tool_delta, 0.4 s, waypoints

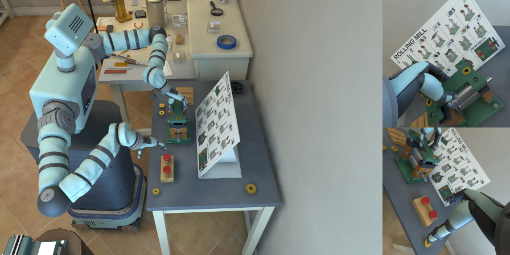R -160 937 683, 0 100 0, 93 0 38, 81, tips 13 -10 103, 18 89 104, 3 90 105. L -62 949 935, 1 99 -13, -100 1 -3, 30, tips 12 -17 104, 16 -59 105, 3 -60 105. Base. Camera 1113, 0 75 66, 100 0 0

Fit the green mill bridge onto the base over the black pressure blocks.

R500499500t500500501i500500500m500500500 L502497499501500499485t504467487i501524492m501510496 B500500500
